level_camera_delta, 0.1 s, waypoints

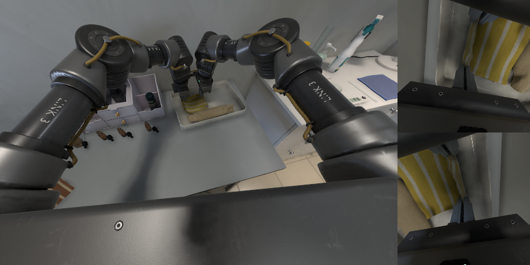R 12 518 580, -11 98 18, -30 -21 93, 4. L -84 517 549, -2 98 21, 31 20 -93, 3. Base. Head -5 58. Camera 554, 0 85 53, 100 0 0

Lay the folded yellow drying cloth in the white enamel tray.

R497506508500500500496 L497506509500500500498 B500500500 E496498
